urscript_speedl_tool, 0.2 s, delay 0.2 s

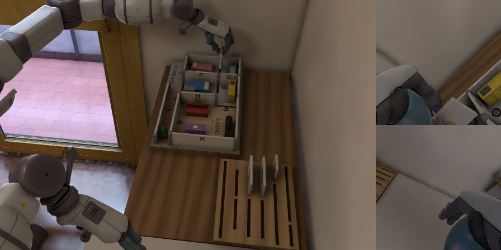R -165 792 428, 0 100 -1, 93 0 -37, 119, tips 21 -14 152, 30 130 154, 6 130 155. L 140 897 1382, 21 96 20, -97 18 16, 3, tips 21 -47 153, 29 -70 154, 6 -70 154. Base. Camera 1042, 0 70 72, 100 0 0

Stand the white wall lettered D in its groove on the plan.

speedl(in_tool([0.000, 0.000, 0.000, 0.00, 0.00, 0.00]), a=5) # right
rq_move(0) # right
set_thumb([0.000, 0.000, 0.000]) # right
set_index([0.000, 0.000, 0.000]) # right
set_middle([0.000, 0.000, 0.000]) # right
speedl(in_tool([0.006, 0.012, 0.034, 0.01, 0.01, 0.04]), a=5) # left
rq_move(255) # left
set_thumb([0.000, 0.000, 0.000]) # left
set_index([0.000, 0.000, 0.000]) # left
set_middle([0.000, 0.000, 0.000]) # left
set_base([0.000, 0.000, 0.00])
